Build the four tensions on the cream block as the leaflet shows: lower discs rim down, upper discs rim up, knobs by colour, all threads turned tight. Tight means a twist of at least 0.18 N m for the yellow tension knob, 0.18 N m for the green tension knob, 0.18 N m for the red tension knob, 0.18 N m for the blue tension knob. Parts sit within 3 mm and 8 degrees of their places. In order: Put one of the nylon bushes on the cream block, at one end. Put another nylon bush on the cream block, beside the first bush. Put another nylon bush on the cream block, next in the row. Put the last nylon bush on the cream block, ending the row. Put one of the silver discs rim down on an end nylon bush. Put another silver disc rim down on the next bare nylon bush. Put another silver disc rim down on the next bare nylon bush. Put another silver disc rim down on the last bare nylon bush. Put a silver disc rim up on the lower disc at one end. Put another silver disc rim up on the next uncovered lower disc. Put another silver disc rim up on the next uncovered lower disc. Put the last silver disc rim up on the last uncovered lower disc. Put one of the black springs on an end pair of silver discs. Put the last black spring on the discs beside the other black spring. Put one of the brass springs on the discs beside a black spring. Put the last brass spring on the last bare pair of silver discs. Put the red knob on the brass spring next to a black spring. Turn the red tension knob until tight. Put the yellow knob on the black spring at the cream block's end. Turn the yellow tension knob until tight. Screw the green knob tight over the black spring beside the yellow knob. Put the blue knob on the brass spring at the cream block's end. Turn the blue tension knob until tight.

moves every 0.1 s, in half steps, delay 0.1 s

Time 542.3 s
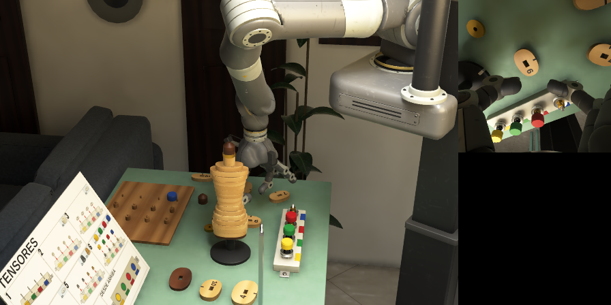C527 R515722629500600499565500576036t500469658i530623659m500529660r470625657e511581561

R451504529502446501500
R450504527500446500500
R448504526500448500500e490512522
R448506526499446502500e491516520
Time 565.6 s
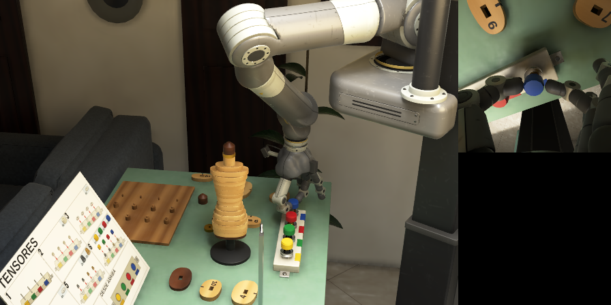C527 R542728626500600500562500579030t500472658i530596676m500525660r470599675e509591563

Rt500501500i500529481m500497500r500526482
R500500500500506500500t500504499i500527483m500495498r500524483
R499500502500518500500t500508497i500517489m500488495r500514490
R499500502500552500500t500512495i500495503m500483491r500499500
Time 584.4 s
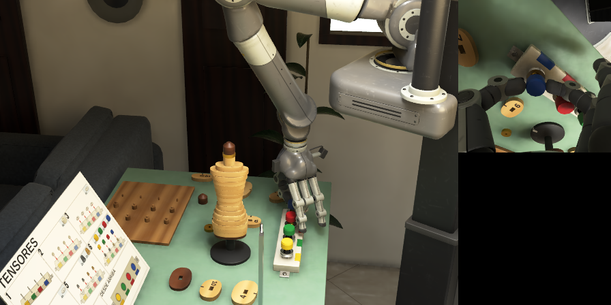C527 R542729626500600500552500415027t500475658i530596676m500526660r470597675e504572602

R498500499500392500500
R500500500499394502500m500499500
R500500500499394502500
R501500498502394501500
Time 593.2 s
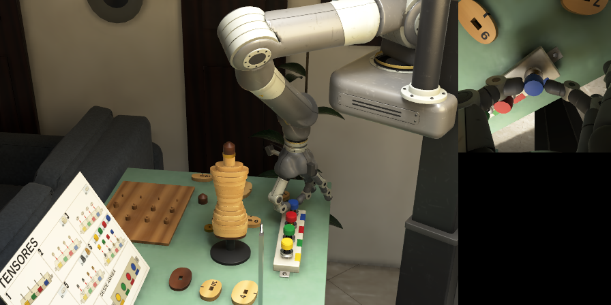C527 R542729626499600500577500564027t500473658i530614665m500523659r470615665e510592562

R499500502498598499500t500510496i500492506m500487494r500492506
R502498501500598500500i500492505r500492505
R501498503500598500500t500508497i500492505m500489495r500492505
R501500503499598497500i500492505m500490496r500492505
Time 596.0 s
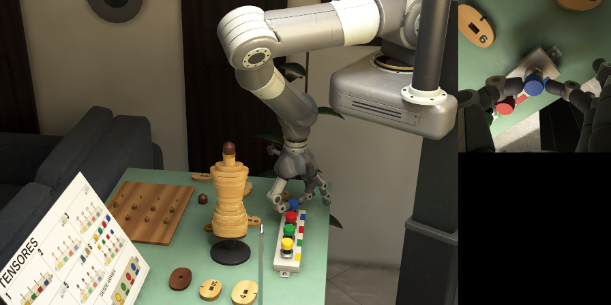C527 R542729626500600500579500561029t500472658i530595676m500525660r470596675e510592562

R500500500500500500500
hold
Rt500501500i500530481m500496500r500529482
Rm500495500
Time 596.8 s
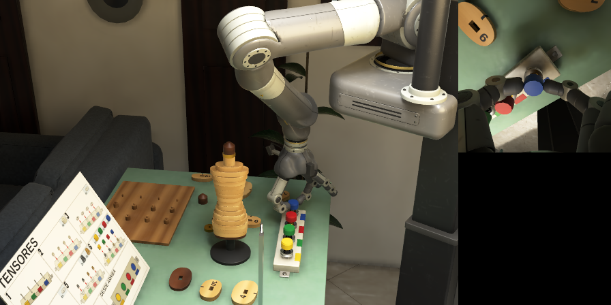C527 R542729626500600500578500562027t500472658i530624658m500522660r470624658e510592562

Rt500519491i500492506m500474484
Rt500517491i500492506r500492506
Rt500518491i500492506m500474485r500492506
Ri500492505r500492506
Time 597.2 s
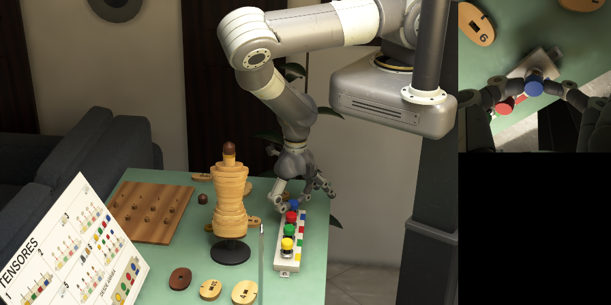C527 R542729626500600500578500562023t500475657i530617663m500521659r470617663e510592562

Ri500492505r500492505
R502498501500506500500i500492505r500492505
R502498501500528500500i500492505r500492505
R502498501500554500500i500492505r500492505
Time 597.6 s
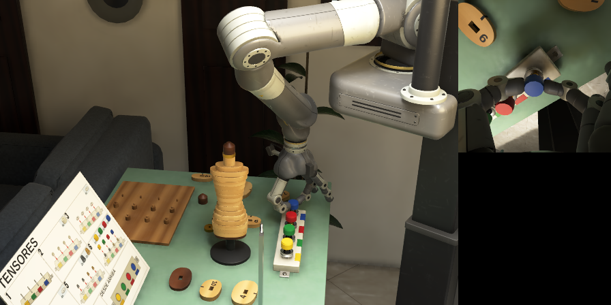C527 R542729626500600500580500560023t500475657i530608669m500521659r470607670e510592562

R502498501500564500500i500492504r500493504
R502498501499566502500i500492504r500496502
R502498501499568502500
R502498501498566499500i500496502r500498501e488472547
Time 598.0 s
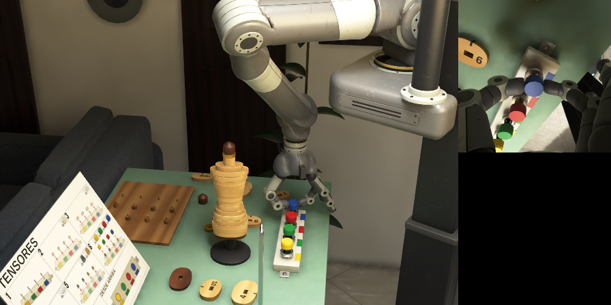C527 R542729626500600500598500519022t500475657i530599674m500521659r470599675e506586571

R502498501498566499500
R500498500500562500500
R500498500500538500500
hold
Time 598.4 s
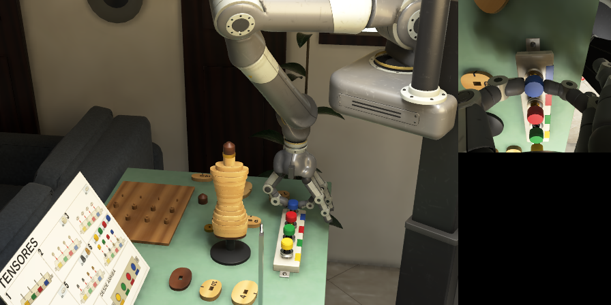C527 R542729626500600500595500470022t500475657i530595676m500521659r470598675e504581581

R500496500499502502500
hold
hold
hold
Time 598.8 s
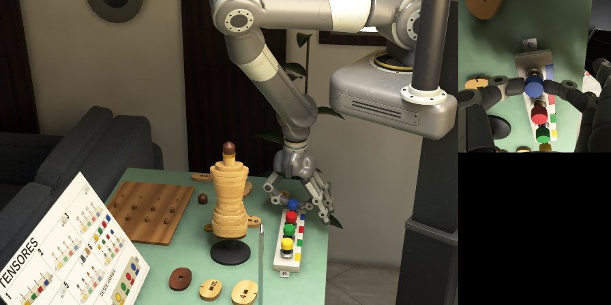C527 R542729626500600500594500465022t500475657i530595676m500521659r470598676e504580583

hold
hold
R500494500
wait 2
R500494500500524500500
R500494500500548500500
R500496500500556500500
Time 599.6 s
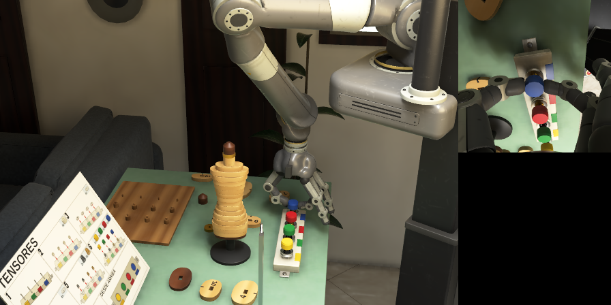C527 R542729626500600500591500459022t500476658i530595676m500521659r470598676e504579584

R500494500500552500500
R499494497500532500500
hold
hold
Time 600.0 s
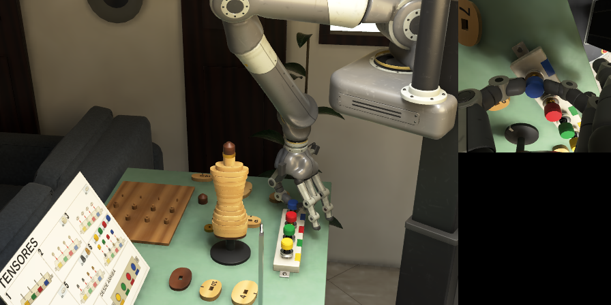C527 R543729627500600500572500430021t500476658i530595676m500521660r470598676e503576592

R500500500
hold
hold
hold
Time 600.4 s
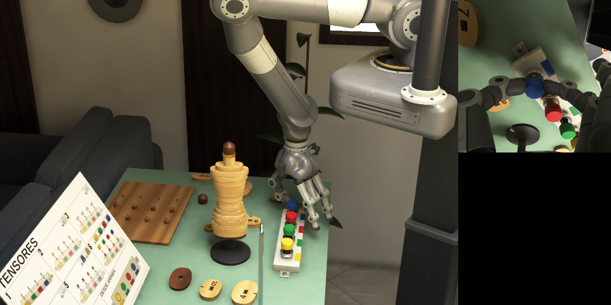C527 R543729627500600500572500430021t500477657i530595676m500521659r470598676e503576593

Rt500513493m500477488r500499500
Rt500506498m500490496
Rt500499500m500499500r500501500
Rt500498500m500501500r500501500
Rt500497500m500502500
Rt500498499m500502499
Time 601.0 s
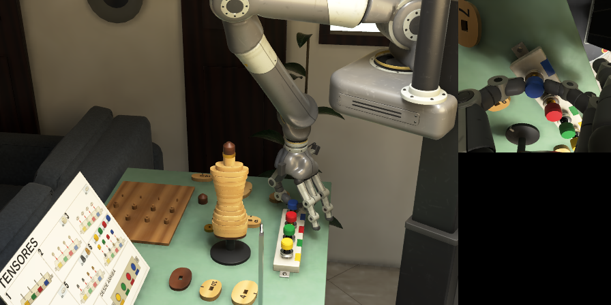C527 R543729627500600500572500430024t500475658i530595676m500522660r470598675e503576593

hold
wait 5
R500502500
hold
Ri500502499r500501499
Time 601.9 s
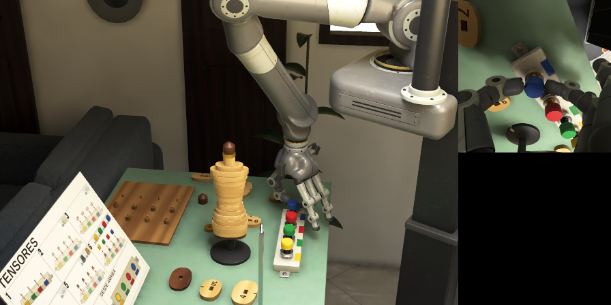C527 R542729626500600500571500430028t500473657i530595676m500524659r470598676e503576593

R502500501t500500501i500515492m500501501r500514492
Ri500517491r500520487
Ri500516490r500520486
R498498499500496500500i500515489r500514489
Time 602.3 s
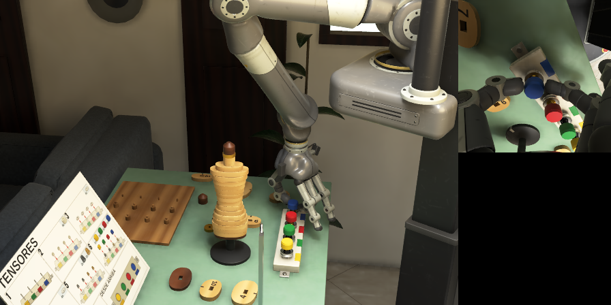C527 R543730626500600500571500430029t500472657i530606671m500525660r470608670e503576593

R497496497500488500500i500513490r500509492
R499496497500466500500i500511492r500506495
R500498500499442502500
R500500500499454502500
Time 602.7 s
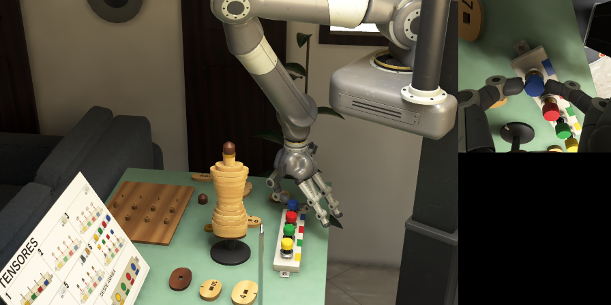C527 R542729626500600500580500440029t500472658i530622659m500525660r470622658e503577589

R500500500500482500500
hold
R500500500
Rt500503500m500497500
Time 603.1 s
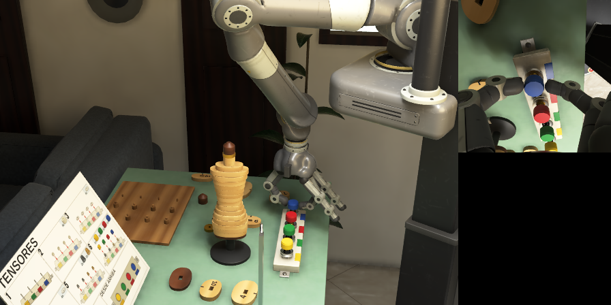C527 R542729626500600500591500458029t500472658i530625657m500525660r470624657e504579585

Rt500505500m500495500
Rt500501500
Rt500501499m500497499
Rt500508496i500497502m500487493r500495504
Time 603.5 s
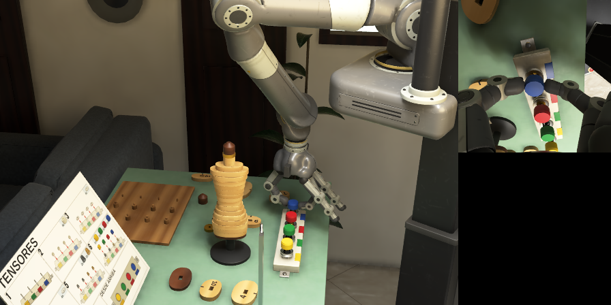C527 R542729626500600500591500458026t500473658i530625657m500523661r470624657e504579585

Rt500515492i500494505m500478487r500493506
Rt500518491i500492507m500474484r500492506
Ri500492506r500492506
Rt500517491i500492506m500474485r500492506
Ri500492506r500492505
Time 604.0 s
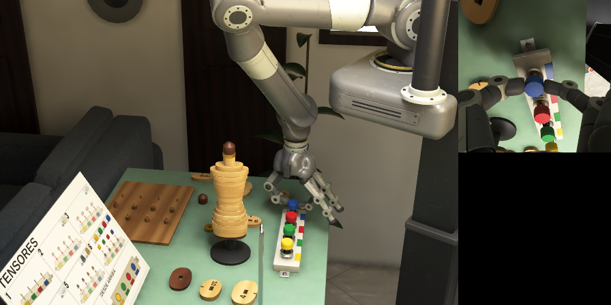C527 R542729626500600500591500458023t500475657i530617663m500522659r470616663e504579585

Ri500492505r500492505
Ri500492505r500492505
Rr500492505
R500498500502508501500i500493504r500492504
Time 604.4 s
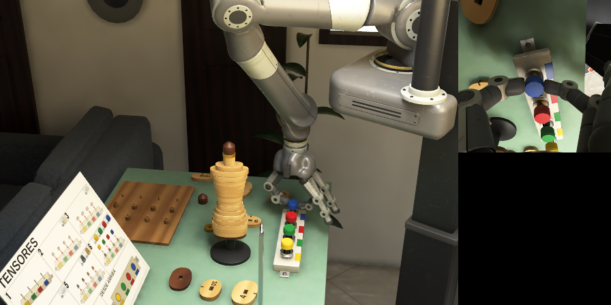C527 R542729626500600499590500457022t500476657i530607670m500522659r470607670e504579585

R500498500502530501500i500494503r500491504
R500498500500546500500i500494503r500492504
R500498500499552502500
R500496500499546502500i500496502
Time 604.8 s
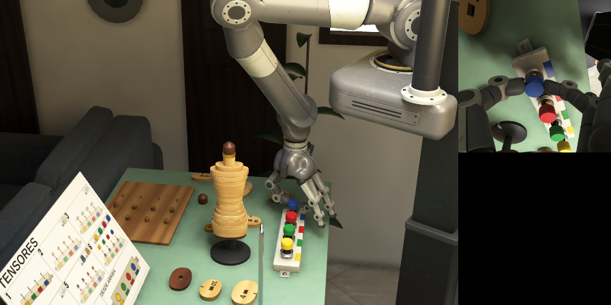C527 R542729626500600500580500440022t500476657i530600674m500521659r470597675e503577589

R497496497500526500500
R497496497500508500500
hold
hold
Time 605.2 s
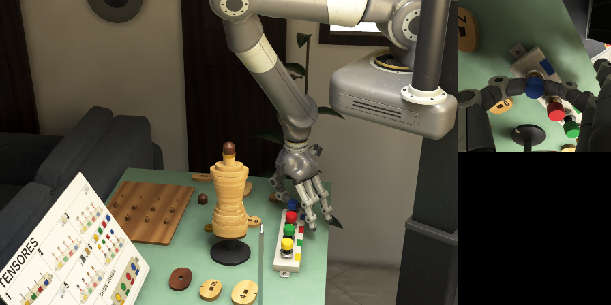C527 R543729626500600500566500425021t500476657i530597676m500521659r470594676e503576594

R500500500500500500500
hold
hold
hold
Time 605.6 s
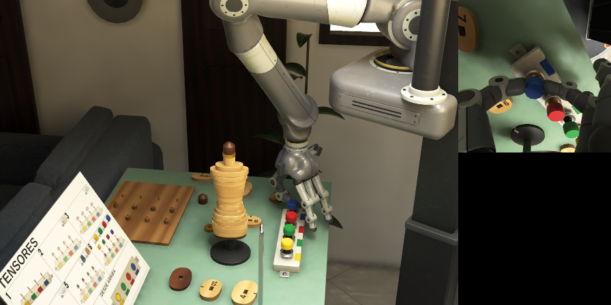C527 R543730627500600500567500426021t500476657i530596676m500521659r470594676e503576594

Rt500511495i500499500m500481491
Rt500503499m500494498
Rt500499500i500501500m500500501
Rt500498500i500501500m500502500
Rt500497500m500502500
Rm500501499
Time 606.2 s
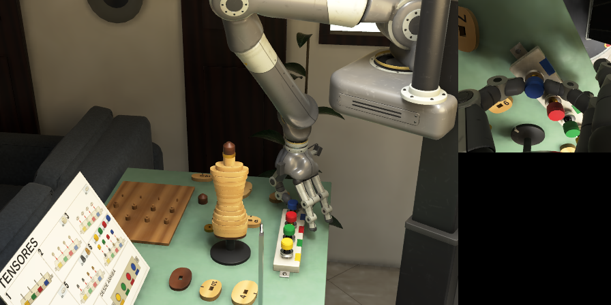C527 R543729626500600500566500425025t500474658i530597676m500523660r470594676e503576594

Rt500499499
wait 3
R498498499500496500500
R496496499500484500500
R498496499500456500500
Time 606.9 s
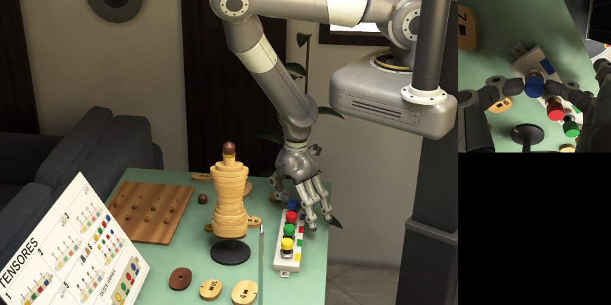C527 R542729626500600500568500427028t500473657i530597676m500524659r470594676e503576594

R500498500500436500500
R501500498500454500500
hold
hold
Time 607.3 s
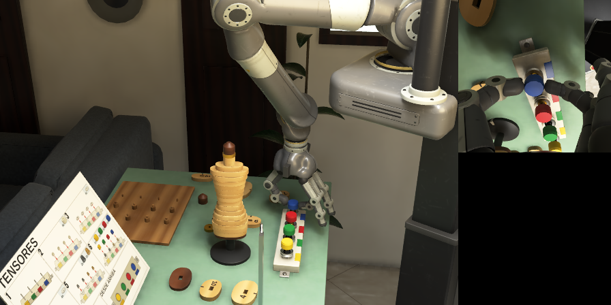C527 R542729626500600500589500455028t500473657i530597676m500524659r470594676e504578586

hold
Rt500501501i500528481m500500501r500530480
Rt500507498i500525484m500490496r500527483
Rt500513495i500515491m500480491r500517490
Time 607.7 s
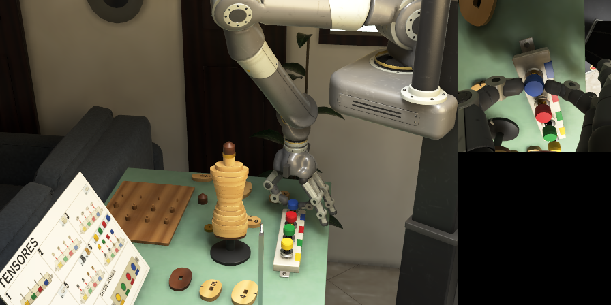C527 R542729626500600500589500454028t500473657i530609669m500524659r470607670e504579585

Rt500518492i500496503m500474485r500496503
Rt500516492i500493506r500492506
Rt500517492i500493505m500475486r500492505
Ri500495503r500492505
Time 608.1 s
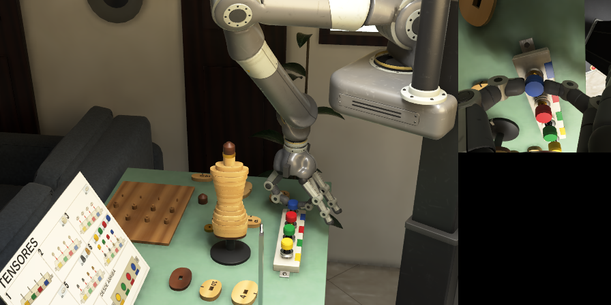C527 R542729626500600500589500454023t500475657i530614666m500522659r470612667e504579585

Rr500492505
Rr500492505
R500500500500502500500i500503498r500492505
R500500500500520500500r500491504
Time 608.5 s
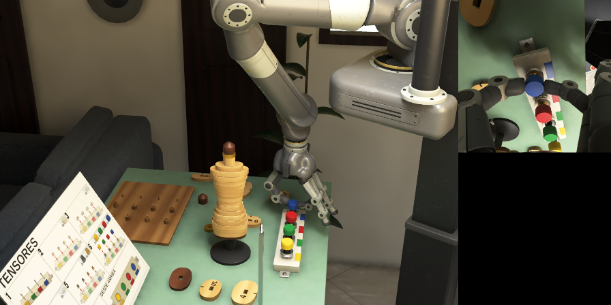C527 R542729626500600500589500454023t500476657i530603673m500522659r470603672e504578586

R500500500500540500500
R500500500500550500500
R500498500500548500500
R501498498500530500500
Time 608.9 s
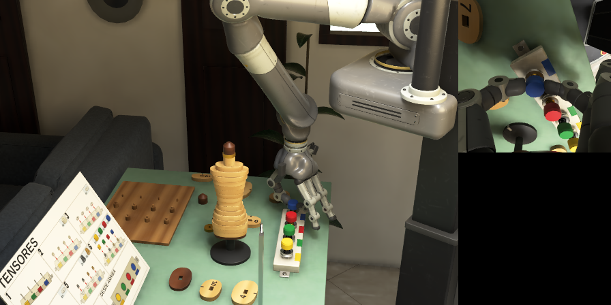C527 R542729626500600500571500430022t500476657i530604673m500522659r470595676e503576592

hold
hold
R500500500
hold
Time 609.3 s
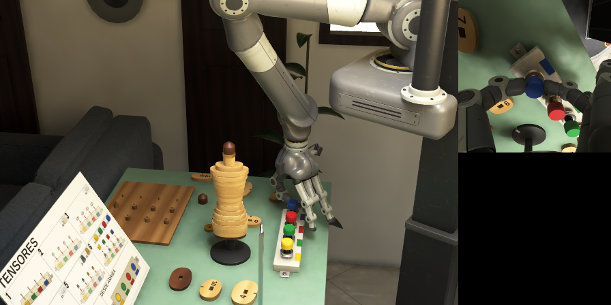C527 R543729627500600500565500424021t500476657i530605672m500521659r470595676e503575595

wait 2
Rt500514493i500503498m500478489r500500501
Rt500506497i500501499m500490496
Rt500499500i500501500m500500501r500499500
Rt500498500m500501500r500499500
Rt500497500i500502499m500503500
Rt500496500m500503499
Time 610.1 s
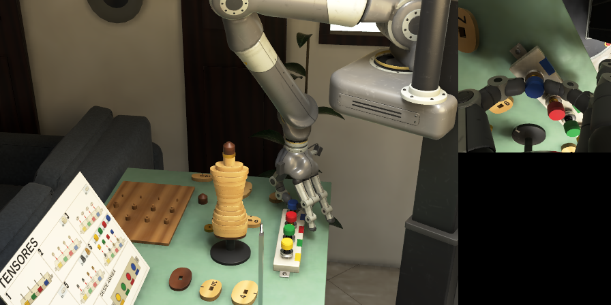C527 R543729626500600500565500424025t500475657i530604673m500523660r470594676e503575595

Rt500490502i500509494m500510500r500513493
Rt500490501i500510493r500517491
Rt500493501i500515488m500507501r500521488
Rt500497500i500512491r500518488
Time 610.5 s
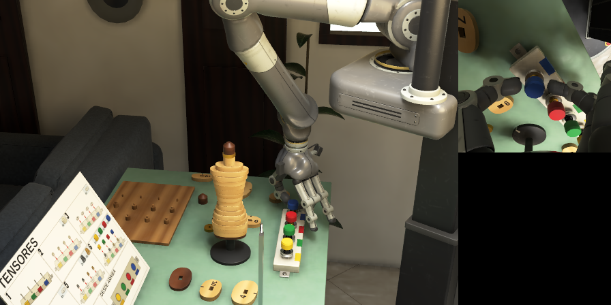C527 R543729626500600500565500424039t500467658i530610669m500530660r470604671e503575595

Ri500509492r500513491
R498498499i500506495r500509493
R497496497
R499486497r500502498
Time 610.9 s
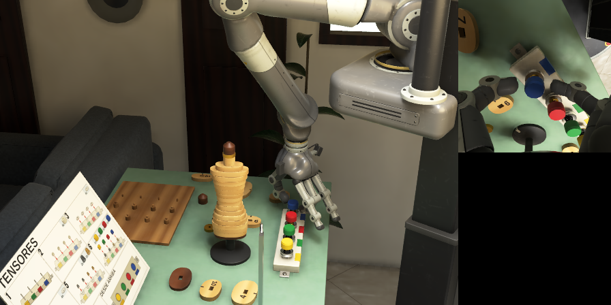C527 R542729626500600500565500424045t500464658i530622659m500533660r470622659e503575595

R500472500i500501499
R496452505
R488434510r500503497
R476424519
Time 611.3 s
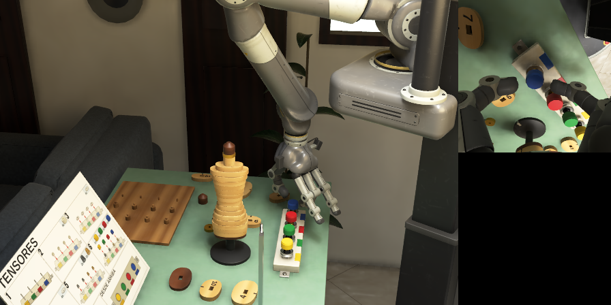C527 R542723626500600500565500424045t500464658i530624657m500533660r470622660e505567595

R463422527
R457426531
R462432529
R474446520
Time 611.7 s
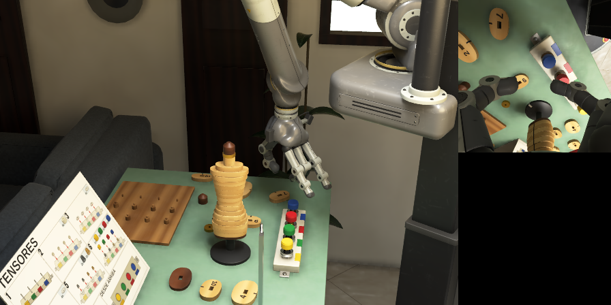C527 R535706632500600500565500424045t500464658i530625657m500533660r470622659e515543606

R486460510
R494478504
hold
R500500500
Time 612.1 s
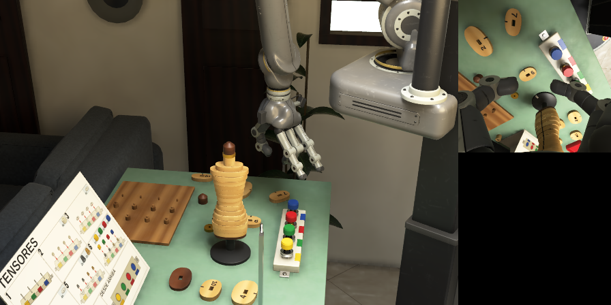C527 R531697635500600500565500424045t500464658i530625657m500533660r470622659e525531615

hold
hold
hold
hold
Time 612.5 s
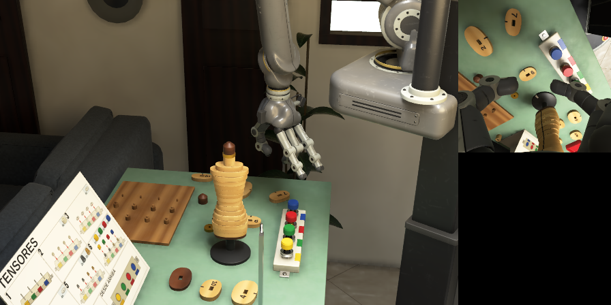C527 R531696635500600500565500424045t500464658i530625657m500533660r470622659e526530616

hold
hold
hold
hold
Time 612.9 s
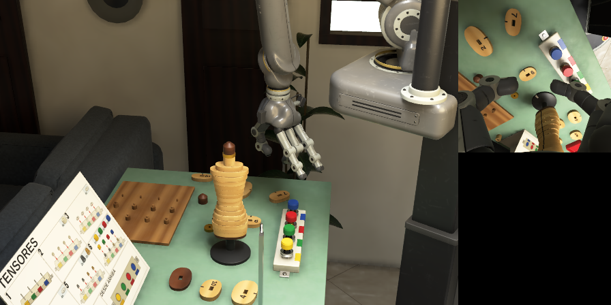C527 R531697634500600500565500424045t500464658i530625657m500533660r470622659e526531616

hold
hold
hold
hold
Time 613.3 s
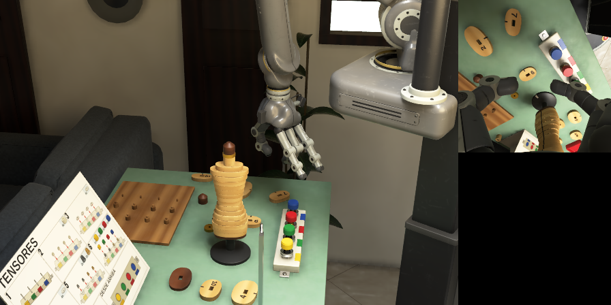C527 R531697635500600500565500424045t500464658i530625657m500533660r470622659e526531616

done
